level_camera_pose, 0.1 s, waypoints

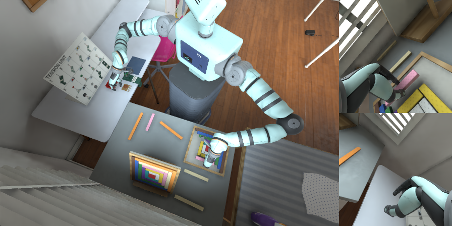R -328 808 536, 0 100 1, -70 1 -71, 18, tips 12 18 105, 12 61 106, 6 36 62. L 201 896 101, 4 99 12, 33 -12 94, 7, tips 13 -24 104, 14 -50 106, 6 -38 53. Base. Camera 940, 0 91 41, 100 0 0
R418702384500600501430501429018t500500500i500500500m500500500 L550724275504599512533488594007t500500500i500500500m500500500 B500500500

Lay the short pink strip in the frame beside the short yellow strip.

R418702384501600501430501429018 L551725275504599512533488594000t501489497i502511496
